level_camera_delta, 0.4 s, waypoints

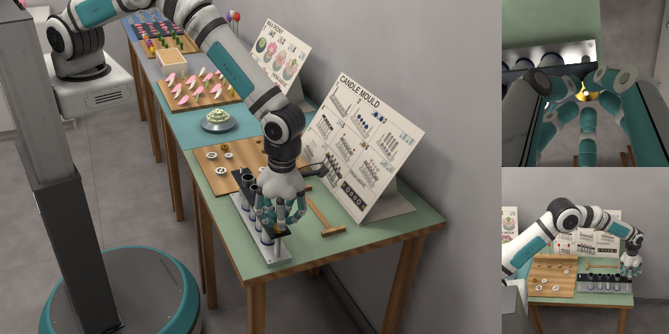R 63 673 773, 0 100 0, -64 0 -77, 24, tips 0 -19 146, 17 -12 145, 17 12 147, -9 18 146, -18 1 145. Camera 799, 0 56 83, 100 0 0

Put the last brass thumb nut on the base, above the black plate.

R485479545500488500512t500494500i508503501m499509500r494504500l493491502
